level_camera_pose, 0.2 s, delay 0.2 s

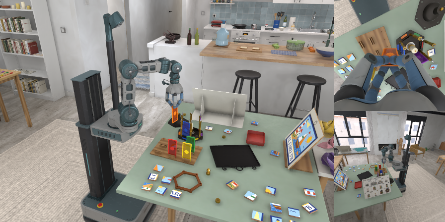R 47 718 1496, 0 100 0, 100 0 4, 5, tips 0 -11 157, 12 0 157, 0 13 157, -13 0 157. Base. Camera 1801, 0 45 89, 100 0 0
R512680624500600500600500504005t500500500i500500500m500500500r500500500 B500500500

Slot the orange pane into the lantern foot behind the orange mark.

R523669640500600500584500555000t500512494i484500490m500483490r518500490
